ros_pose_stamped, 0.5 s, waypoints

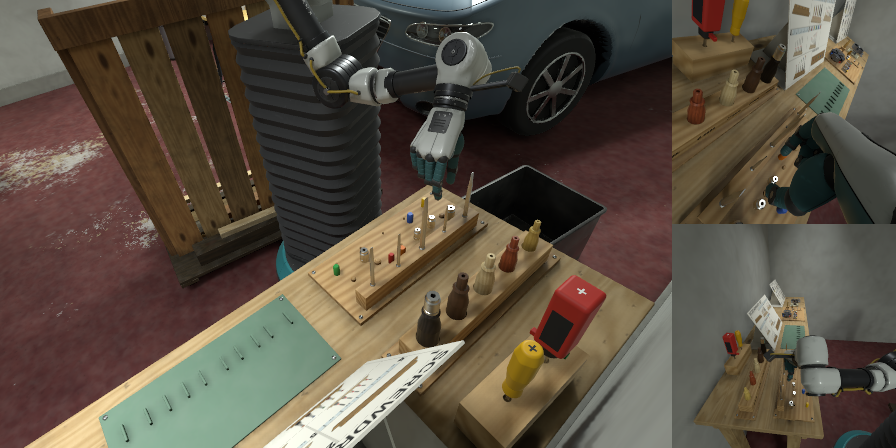R 495 -338 136, 11 -1 -99, -9 -100 0, 24, tips 15 20 124, 15 74 126, 7 44 74, -10 40 66, -21 39 60. Base. Camera 654 -923 598, -43 60 -68, 85 51 -9
pose: {position: {x: 0.4951, y: -0.3381, z: 0.1359}, orientation: {x: 0.997, y: -0.043, z: 0.058, w: 0.004}}
gripper: {position: 0.0237}
thumb: {thumb_x: 0.0148, thumb_y: 0.0201, thumb_z: 0.1244}
index: {index_x: 0.0147, index_y: 0.0739, index_z: 0.1259}
middle: {middle_x: 0.0066, middle_y: 0.0438, middle_z: 0.0745}
ring: {ring_x: -0.0101, ring_y: 0.0402, ring_z: 0.0659}
little: {little_x: -0.0213, little_y: 0.0392, little_z: 0.0595}
base: {forward: 0.0000, left: 0.0000, turn_left: 0.000}

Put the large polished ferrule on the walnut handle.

pose: {position: {x: 0.4900, y: -0.2826, z: 0.0688}, orientation: {x: 0.992, y: -0.107, z: 0.060, w: 0.005}}
gripper: {position: 0.0236}
thumb: {thumb_x: 0.0149, thumb_y: 0.0202, thumb_z: 0.1244}
index: {index_x: 0.0145, index_y: 0.0743, index_z: 0.1258}
middle: {middle_x: 0.0065, middle_y: 0.0434, middle_z: 0.0742}
ring: {ring_x: -0.0101, ring_y: 0.0403, ring_z: 0.0657}
little: {little_x: -0.0210, little_y: 0.0391, little_z: 0.0595}
base: {forward: 0.0000, left: 0.0001, turn_left: 0.000}
